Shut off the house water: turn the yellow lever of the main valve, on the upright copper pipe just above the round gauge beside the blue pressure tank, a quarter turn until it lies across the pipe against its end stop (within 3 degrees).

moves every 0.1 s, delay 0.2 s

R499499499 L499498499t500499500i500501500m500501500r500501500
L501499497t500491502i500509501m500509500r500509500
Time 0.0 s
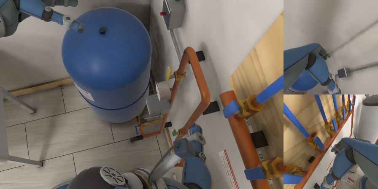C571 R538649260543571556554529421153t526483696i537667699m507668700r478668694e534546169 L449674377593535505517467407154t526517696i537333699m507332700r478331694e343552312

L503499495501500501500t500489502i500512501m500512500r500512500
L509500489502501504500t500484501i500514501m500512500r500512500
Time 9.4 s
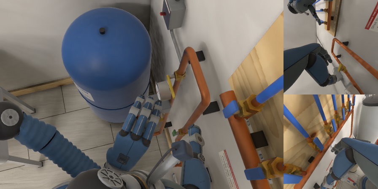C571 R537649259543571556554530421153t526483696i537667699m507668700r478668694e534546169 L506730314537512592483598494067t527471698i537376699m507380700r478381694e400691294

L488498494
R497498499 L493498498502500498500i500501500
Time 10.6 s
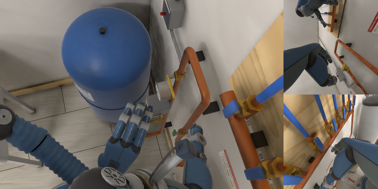C571 R538649259543571556554529421153t526483696i537667699m507668700r478668694e534546169 L499730309538509592485599497071t527473698i536377700m507377700r478376694e391699295

hold
hold
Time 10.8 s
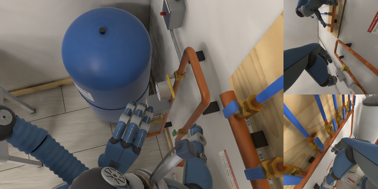C571 R538649259543571556554529421153t526483696i537667699m507668700r478668694e534546169 L499730308538509592485599497071t527473698i536377700m507377700r478376694e391699295

R497498500
hold
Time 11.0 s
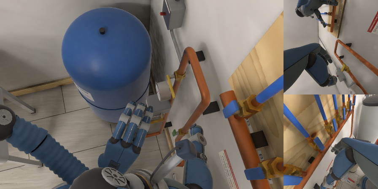C571 R538649259543571556554529421153t526483696i537667699m507668700r478668694e534546169 L499730309538509592485599496071t527473698i536377700m507377700r478376694e391699295

hold
hold
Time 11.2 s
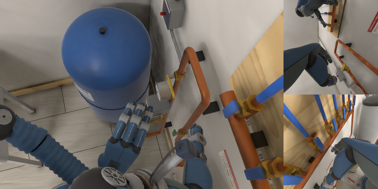C571 R538649259543571556554529421153t526483696i537667699m507668700r478668694e534546169 L499730309538509592485599496071t527473698i536377700m507377700r478376694e391699295

hold
hold
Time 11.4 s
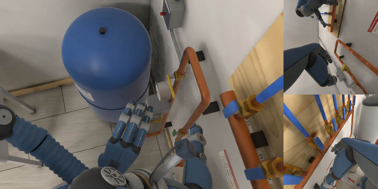C571 R538649259543571556554529421153t526483696i537667699m507668700r478668694e534546169 L499730309538509592485599496071t527473698i536377700m507377700r478376694e391699295

hold
hold
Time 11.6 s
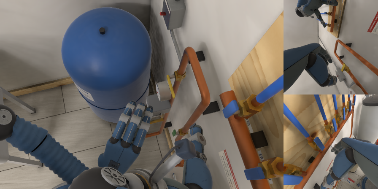C571 R538649259543571556554529421153t526483696i537667699m507668700r478668694e534546169 L499730309538509592485599496071t527473698i536377700m507377700r478376694e391699295

hold
hold
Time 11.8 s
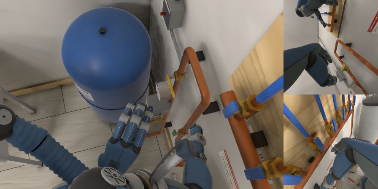C571 R538649259543571556554529421153t526483696i537667699m507668700r478668694e534546169 L499730309538509592485599496071t527473698i536377700m507377700r478376694e391699295

hold
hold
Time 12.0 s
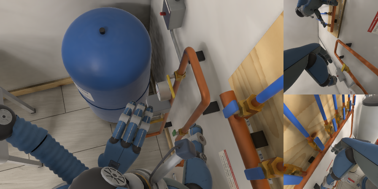C571 R538649259543571556554529421153t526483696i537667699m507668700r478668694e534546169 L499730309538509592485599496071t527473698i536377700m507377700r478376694e391699295

hold
